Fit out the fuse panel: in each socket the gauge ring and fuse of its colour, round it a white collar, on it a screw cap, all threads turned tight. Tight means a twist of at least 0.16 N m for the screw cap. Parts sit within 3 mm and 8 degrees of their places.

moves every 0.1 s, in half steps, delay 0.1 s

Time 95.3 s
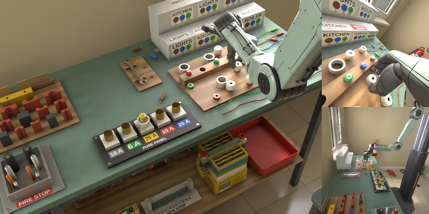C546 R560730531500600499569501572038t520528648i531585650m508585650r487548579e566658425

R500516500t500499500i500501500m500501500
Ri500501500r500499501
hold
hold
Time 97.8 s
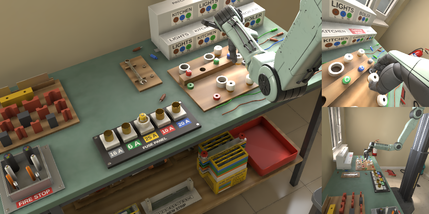C546 R561722531500600499569501572026t520533648i530578649m508578650r487551568e566658424

R500496500
R500488500500498500500
R496472496500490500500
R488450492500478500500
R481434485500466500500
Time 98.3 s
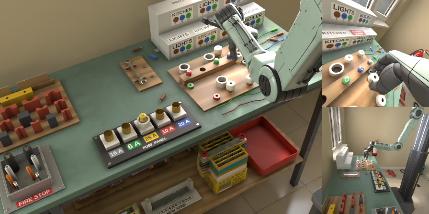C546 R560718530500600499565501576026t520533648i530578649m508578650r487552568e567659421

R471428478500456500500
R462440470500452500500
R455460466500448500500
R452480466500446500500
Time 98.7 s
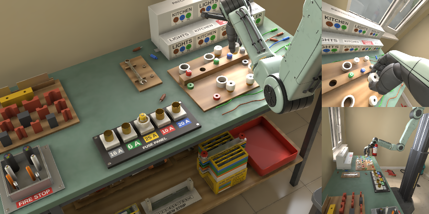C546 R553703525500600500537500593026t520533648i530578649m508578650r487552568e569661412

R451494465499446501500
R449500464499446501500
R449502464500446503500
R449504464499446501500
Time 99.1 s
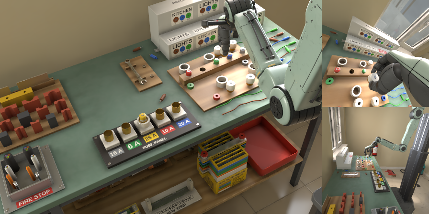C546 R542702517501600500496500600026t520533648i530578649m508578650r487552568e571663405

R449502464499446501500
R449502464499446501500
R449502464499446501500
R449500464499446501500
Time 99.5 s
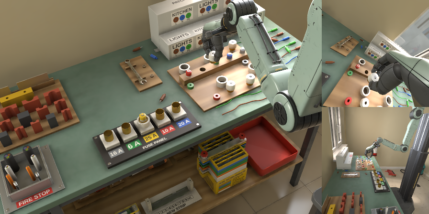C546 R531702509501600500456500590026t520533648i530578649m508578650r487552568e572663403

R449500464497446503500
R451502465497446503500
R451502465499444501500
R448502465499444501500
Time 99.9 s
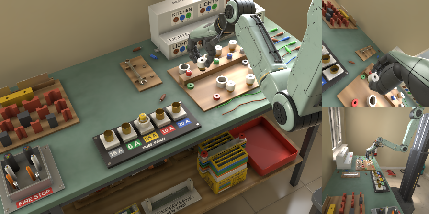C546 R521702500501600501423500564026t520533648i530578649m508578650r487552568e571663405

R446502464499446501500
R449500464499446501500
R449500464497446500500
R449502464497446500500
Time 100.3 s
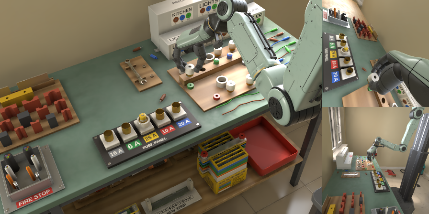C546 R510702492500600501404500527026t520533648i530578649m508578650r487552568e568662410

R449502464499446501500
R449502464497446503500
R448500462497446500500
R449500464497446500500t500515496i500493499
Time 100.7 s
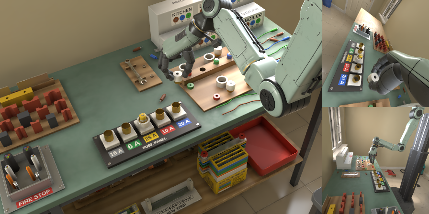C546 R499702484500600501401500486026t520533648i530578649m508578650r487552568e563660417

R449500464497446500500
R449500464497446500500
R449500464499448499500
R451500465499448501500
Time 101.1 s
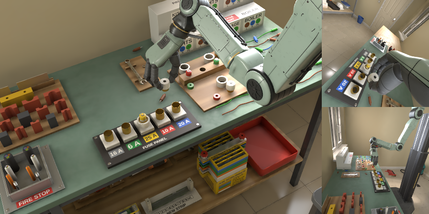C546 R488702475500600500415500447026t520533648i531578650m508578650r487552568e554656424

R452500463499446501500
R452498463500446500500
R452498466500448500500
R458504472497448500500
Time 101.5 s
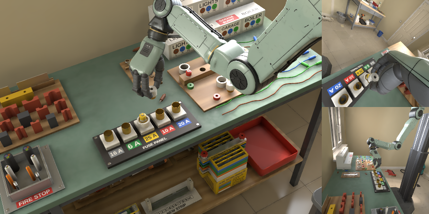C546 R477702467500600501443501418026t520533648i531578650m508578650r487552568e543651430

R467514477497446500500
R477528484500446500500
R487544491500446500500
R494546495500450500500
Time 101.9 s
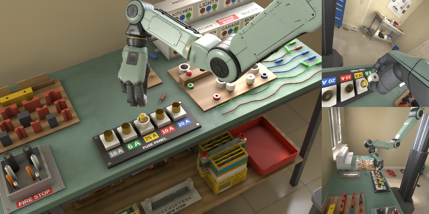C546 R470707462500600500482500402026t520533648i531578650m508578650r487552568e531643435

R499530499501462501500
R500514500501476501500
hold
hold
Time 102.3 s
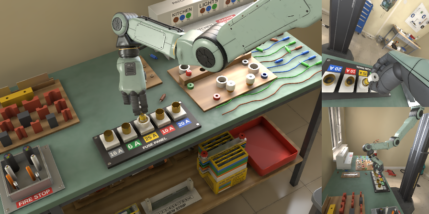C546 R470713462500600500507500400026t520533648i531578650m508578650r487552568e526639436

hold
hold
hold
R501504501
R503510500
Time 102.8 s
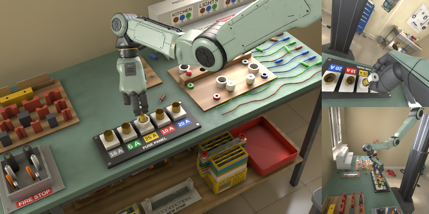C546 R470713462500600500507500400026t520533648i531578650m508578650r487552568e526639436

R503516500
R501522501
R500526500
R500524500
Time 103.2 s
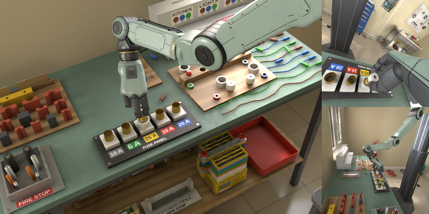C546 R470717462500600500507500400026t520533648i531578650m508578650r487552568e525638437

R500518500
R500512500500502500500
R500506500500518500500
R503504500500540500500
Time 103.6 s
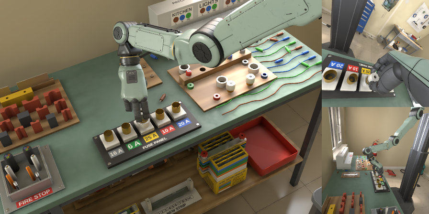C546 R470721462500600500504500400026t519533648i532578650m508578650r487552568e525638438

R503504500500564500500t502514497i498493498
R501504501500580500500
R500504500501588501500
R501504499501592501500
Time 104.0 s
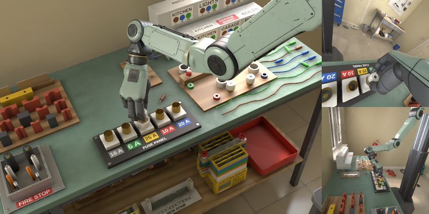C546 R470721462501600500455500410026t519533648i531578650m508578650r487552568e540650429

R501504499500590503500
R503504500499586501500
R501504499500584500500
R501504499501578501500
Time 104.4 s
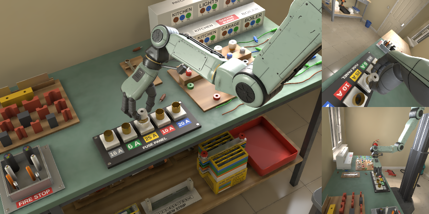C546 R470721462500600499410500457026t519533648i531578650m508578650r487552568e555659415

R501504499501572501500
R500504500500568500500
R500504500500564500500
R501504499501560501500
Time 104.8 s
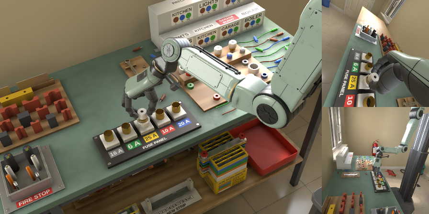C546 R470721462500600499400501510026t520533649i531578650m508578650r487552568e563662404

R501502499501556501500
R500502500501552501500
R500504500501552499500
R500502500501552499500
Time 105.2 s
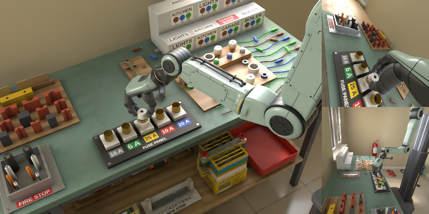C546 R470721462500600500413500549026t520533649i531578650m508578650r487552568e567663398

R500502500500550500500
R500504500500550500500
R500504500501552499500t503515496m500493498
R500502500501554499500
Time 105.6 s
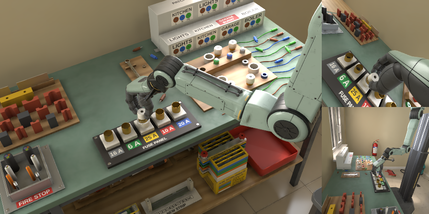C546 R470721462500600499438500578026t520533649i531578650m508578650r487552568e566663397

R500502500500558500500
R500504500500560500500
R500502500501564499500
R499502499501570499500
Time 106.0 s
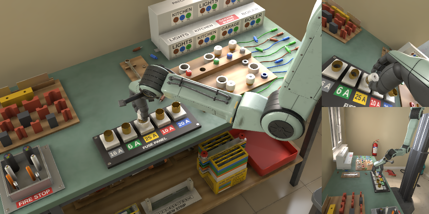C546 R470721462499600500478500597026t520533649i531578650m508578650r487552568e559662399

R499504499500574500500
R499502501499578499500
R499502501499584499500
R499502501499588499500
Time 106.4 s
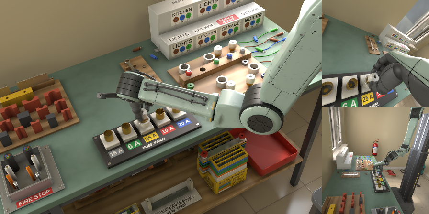C546 R470721462499600500534500594026t520533648i531578650m508578650r487552568e543658404

R499502501500588497500
R499502501500582497500
R499502501499566499500
R500500500497548500500
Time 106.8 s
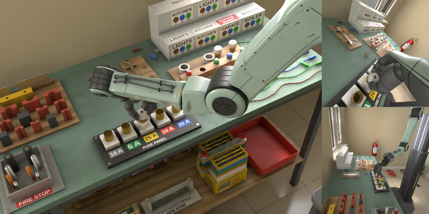C546 R470721462500600501583500556026t520533648i531578650m508578650r487552568e525649411

R500500500499526499500
hold
hold
Rt501510498i499495499m499495499
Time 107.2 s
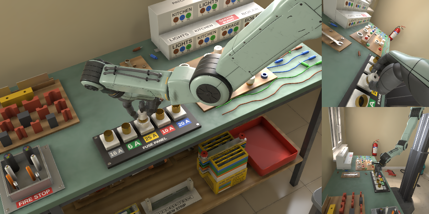C546 R470721462500600500591500542026t520533648i531578650m508578650r487552568e522646413

Rt500503500i500498500m500498500
Rt500499500i500501500m501500500
R501502501499498501500m500501500
R500502500500480500500i500501500
R500502500500458500500t500499500i500501500m500501500
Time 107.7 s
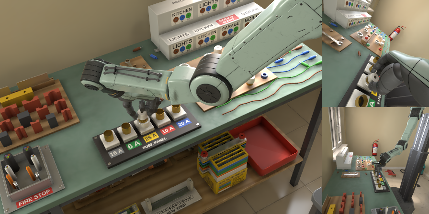C546 R470721462500600500590500544029t520531649i531579650m508579650r487552568e524647412

R500500500500436500500t500497500i500503500m500503500
R501498499500420500500
R501498499501416501500t500499500
R501500499501416501500i500501500m500502500r500498505
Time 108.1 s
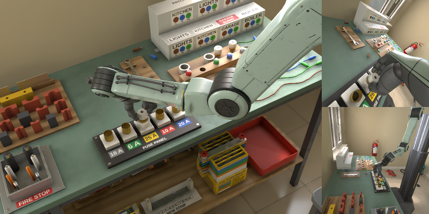C546 R470721462501600499556500583035t520528649i531582650m508582651r487552568e539656405

R501500499501416501500m500501499r500497508
R500500500501422501500r500497508
R500500500500426503500r500499506
R500500500499430501500r500500504
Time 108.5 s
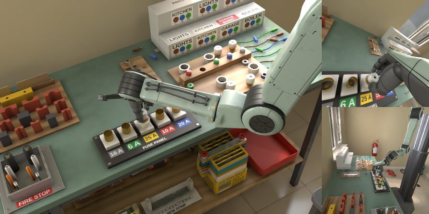C546 R470721462501600500498500600035t520529649i531583650m508583650r487548576e557662400

R501500501500436503500
R500500500500440503500
R500500500501444501500r500500501
R500500500501448501500
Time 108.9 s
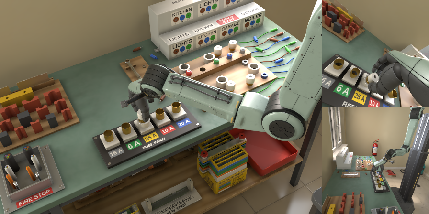C546 R470721462501600500451500587035t520529649i531583650m508583650r487549579e566663397

R500500500499450501500
R501502501499450501500
R501502501499450501500
R500500500500450500500
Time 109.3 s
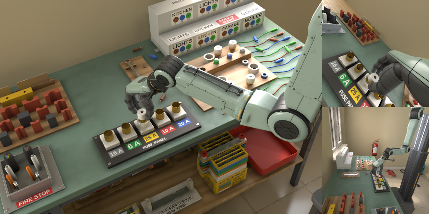C546 R470721462500600500422500562035t520529649i531583650m508583650r487549580e568663398

R499498501500448500500
R500500500500448500500
R501500501500446500500
R501500501500444500500
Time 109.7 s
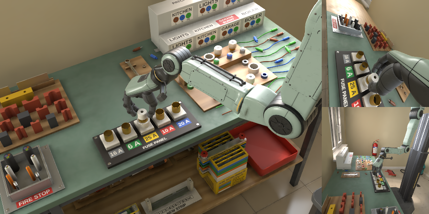C546 R470721462500600501404500527035t520529649i531583650m508583650r487549580e565663402

R500500503499442499500
R499500501499436499500
R499500501499430499500
R500500500499426499500
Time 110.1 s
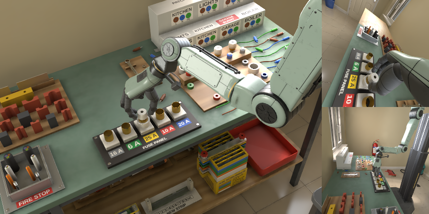C546 R470721462500600501402500480035t520529649i531583650m508583650r487549580e557660412

R501500501499420499500
R501500501499416499500
R499500501499412499500
R497500500499410499500
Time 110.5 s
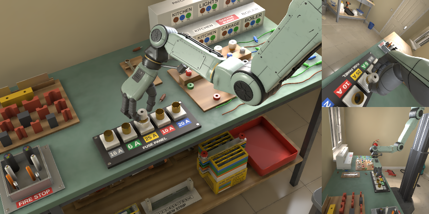C546 R470721462499600500432500427035t520529649i531583650m508583650r487549580e543652427

R500498500500414497500
R500498500500428497500
R501498499500446497500
R501498499500470497500
